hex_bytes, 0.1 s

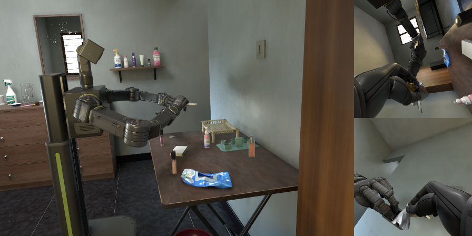R 18 249 1454, 34 35 88, 35 -91 23, 0, tips 13 34 105, 14 45 106, 5 36 58, -8 35 51, -18 34 46. L -7 275 1487, 80 26 -54, 43 37 82, 14, tips 12 -24 105, 20 -50 106, 4 -51 106, -9 -36 47, -18 -35 43. Base. Camera 1252, -1 22 98, 100 6 0

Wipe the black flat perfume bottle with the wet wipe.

8057F77E782F8087DDFFF8008008008008008008008008008008008008008008008067FC8047F17F48DBFFF800800800800800800800800800800800800800800800800800800
